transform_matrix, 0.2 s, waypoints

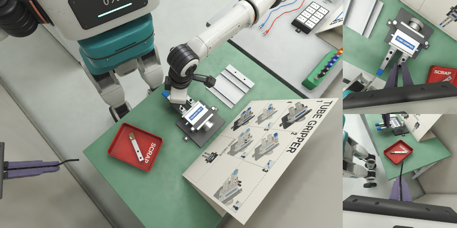R 404 -364 141, 16 55 -82, 96 -28 0, 4. L 385 73 65, 0 0 -100, 80 -60 0, 13. Base. Camera 605 -102 703, -28 20 -94, 51 86 3
right matrix: 0.229 0.961 0.157 0.404 0.788 -0.278 0.549 -0.364 0.571 -0.002 -0.821 0.141; gripper: 0.004
left matrix: 0.598 0.802 0.003 0.385 0.802 -0.598 0.001 0.073 0.002 0.002 -1.000 0.065; gripper: 0.013
base: 0.000 0.000 0.000

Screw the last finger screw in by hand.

right gripper: 0.000
left matrix: 0.598 0.801 0.002 0.385 0.801 -0.598 0.001 0.073 0.002 0.001 -1.000 0.065; gripper: 0.000
